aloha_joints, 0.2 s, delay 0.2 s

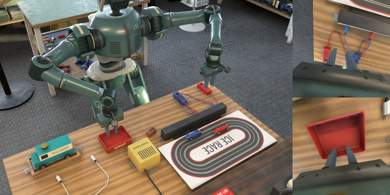R joints 106 51 -125 110 -88 66 -125, 424 -249 850, 0 -1 -100, 1 -100 1, 30. L joints 110 56 -114 101 -80 82 -139, 464 294 945, -1 0 -100, 0 -100 0, 28. Torso joints 360. Base. Camera 1328 -615 1842, -66 41 -63, 52 85 0
[1.928, 0.974, -1.987, 1.754, -1.394, 1.431, -2.420, 0.26, 1.852, 0.894, -2.185, 1.921, -1.537, 1.153, -2.185, 0.27, 0.360, 0.000, 0.000, 0.000]

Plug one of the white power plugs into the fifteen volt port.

[1.929, 0.974, -1.987, 1.754, -1.394, 1.432, -2.420, 0.26, 1.921, 0.918, -2.141, 1.942, -1.475, 1.238, -2.204, 0.27, 0.360, 0.000, 0.000, -0.001]
